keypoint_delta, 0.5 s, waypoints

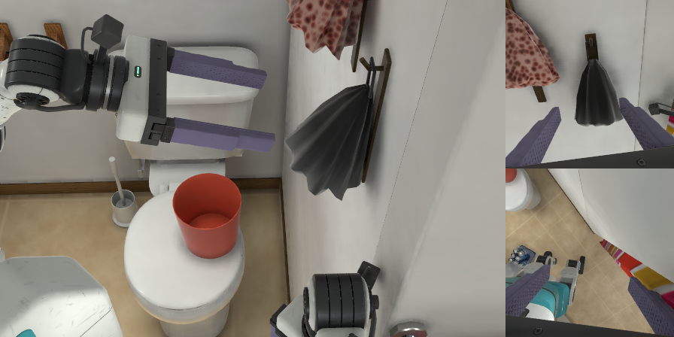R 90 901 319, 0 100 0, 73 0 -69, 128. L 7 588 549, 95 31 7, 8 -2 -100, 96. Camera 1755, 0 79 61, 100 0 0

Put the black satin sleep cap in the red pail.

R500500500 L506495494502489496508483496
